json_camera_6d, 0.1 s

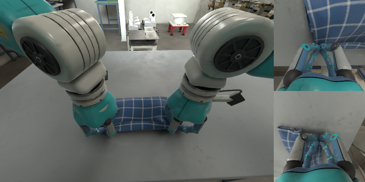R 107 91 286, -1 71 70, -70 49 -51, 5, tips 0 -9 119, 9 0 120, 0 9 119, -6 0 118. L -84 96 281, 0 71 70, 70 -50 51, 3, tips 0 10 121, 5 0 118, 0 -7 119, -10 0 120. Base. Head 6 45. Camera 1168, 0 -71 -71
{"right": {"position": [0.107, 0.091, 0.286], "rotation": [0.711, 0.499, -0.497, -0.704, 0.493, -0.512], "gripper": 0.005, "thumb": [0.000, -0.009, 0.119], "index": [0.009, 0.000, 0.120], "middle": [0.000, 0.009, 0.119], "ring": [-0.006, 0.000, 0.118]}, "left": {"position": [-0.084, 0.096, 0.281], "rotation": [-0.715, -0.493, 0.496, 0.699, -0.501, 0.510], "gripper": 0.003, "thumb": [0.000, 0.010, 0.121], "index": [0.005, 0.000, 0.118], "middle": [0.000, -0.007, 0.119], "ring": [-0.010, 0.000, 0.120]}, "base": [0.000, 0.000, 0.000], "head": [0.105, 0.784]}

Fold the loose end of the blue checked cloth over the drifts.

{"right": {"position": [0.107, 0.091, 0.286], "rotation": [0.711, 0.498, -0.497, -0.704, 0.492, -0.512], "gripper": 0.038, "thumb": [0.000, -0.028, 0.123], "index": [0.027, 0.000, 0.123], "middle": [0.000, 0.028, 0.123], "ring": [-0.028, 0.000, 0.123]}, "left": {"position": [-0.084, 0.096, 0.280], "rotation": [-0.715, -0.493, 0.496, 0.699, -0.501, 0.510], "gripper": 0.037, "thumb": [0.000, 0.028, 0.123], "index": [0.028, 0.000, 0.123], "middle": [0.000, -0.027, 0.123], "ring": [-0.028, 0.000, 0.123]}, "base": [0.000, 0.000, 0.000], "head": [0.104, 0.784]}
